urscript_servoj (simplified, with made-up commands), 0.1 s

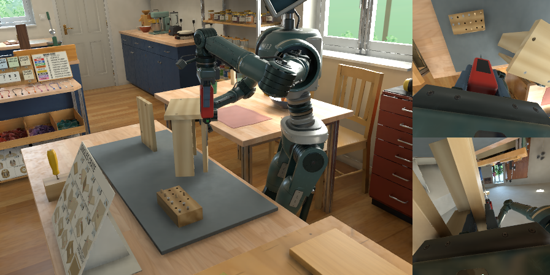R joints 25 35 -54 100 -46 41 85, 379 32 212, 0 100 2, -100 0 -2, 18. L joints 104 73 -81 122 -76 103 60, 360 300 378, 6 -4 -100, 15 -99 5, 42. Torso joints 471. Base. Camera 315 1537 737, 4 -93 -37, -100 -2 -5
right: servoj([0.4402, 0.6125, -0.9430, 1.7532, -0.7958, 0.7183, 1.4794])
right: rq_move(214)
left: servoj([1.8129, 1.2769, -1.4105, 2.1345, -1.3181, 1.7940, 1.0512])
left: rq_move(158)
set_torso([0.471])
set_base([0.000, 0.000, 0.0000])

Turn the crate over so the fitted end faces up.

right: servoj([0.4184, 0.5986, -0.9239, 1.7392, -0.7797, 0.7394, 1.4311])
right: rq_move(255)
left: servoj([1.8152, 1.2780, -1.4086, 2.1378, -1.3155, 1.7959, 1.0541])
left: rq_move(181)
set_base([0.000, 0.000, 0.0004])
